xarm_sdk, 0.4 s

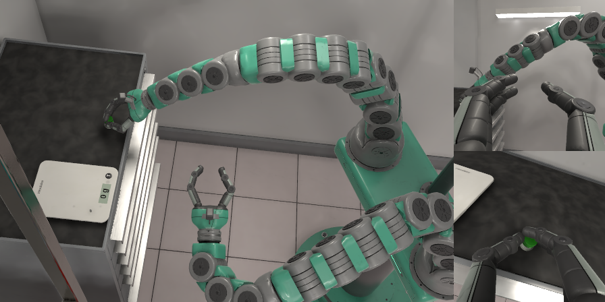R 837 -463 45, 74 -24 -62, -13 -97 21, 6, tips 0 -16 144, 12 -3 142, -12 18 147. L 636 -153 151, -31 -90 30, -95 32 -2, 38, tips 0 28 145, 12 -27 146, -12 -27 146. Camera 913 501 1419, -23 -47 -85, -94 33 7
right.set_servo_cartesian([837.3, -463.4, 45.2, 161.4, -48.8, 6.5])
right.set_gripper_position(43)
right.move_thumb(0.0, -15.7, 144.3)
right.move_index(11.5, -2.5, 142.3)
right.move_middle(-11.5, 17.9, 147.0)
left.set_servo_cartesian([635.8, -152.6, 150.7, -3.0, -72.3, 74.0])
left.set_gripper_position(254)
left.move_thumb(0.0, 28.1, 145.0)
left.move_index(11.5, -26.8, 146.1)
left.move_middle(-11.5, -26.8, 146.1)

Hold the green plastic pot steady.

right.set_servo_cartesian([811.6, -453.9, 108.5, 186.1, -45.2, -20.1])
right.set_gripper_position(0)
right.move_thumb(0.0, -7.3, 141.1)
right.move_index(11.5, -2.7, 142.3)
right.move_middle(-11.5, 3.3, 142.1)
left.set_servo_cartesian([626.0, -180.1, 155.0, -3.2, -72.3, 74.2])
left.set_gripper_position(253)
left.move_thumb(0.0, 28.3, 145.7)
left.move_index(11.5, -26.6, 146.8)
left.move_middle(-11.5, -26.6, 146.8)
